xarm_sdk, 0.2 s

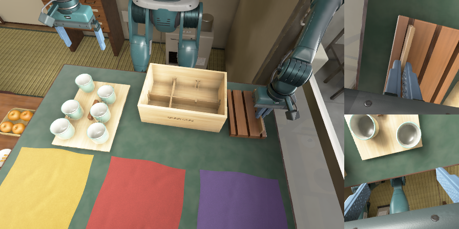R 357 -216 928, 0 0 -100, 0 -100 0, 110. L 468 413 787, 0 0 -100, 4 -100 0, 5. Base. Camera 847 132 1342, -52 -5 -85, -12 99 2
right.set_servo_cartesian([357.2, -216.3, 928.3, -180.0, 0.0, 0.0])
right.set_gripper_position(850)
left.set_servo_cartesian([468.2, 412.6, 787.3, -179.8, -0.2, 2.3])
left.set_gripper_position(39)
base.move(0.0, 0.0, 0.0)

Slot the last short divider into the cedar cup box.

left.set_servo_cartesian([468.2, 412.6, 794.3, -179.8, -0.2, 2.3])
left.set_gripper_position(0)
